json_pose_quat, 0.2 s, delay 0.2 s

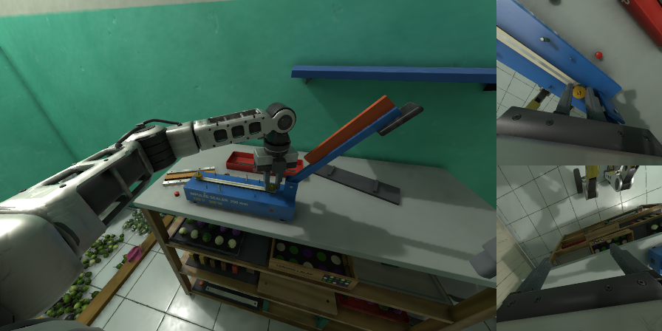R 319 -251 221, 0 0 -100, 0 100 0, 110. L 508 113 94, 0 0 -100, 53 -85 0, 24. Base. Camera 122 34 428, 77 32 -56, 38 -93 0
{"right": {"position": [0.319, -0.251, 0.221], "rotation": [0.002, -0.001, 1.000, 0.000], "gripper": 0.110}, "left": {"position": [0.508, 0.113, 0.094], "rotation": [0.002, -0.961, -0.278, 0.001], "gripper": 0.024}, "base": [0.000, 0.000, 0.000]}

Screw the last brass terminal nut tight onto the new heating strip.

{"left": {"position": [0.508, 0.114, 0.093], "rotation": [0.002, -0.993, 0.120, 0.000], "gripper": 0.000}}
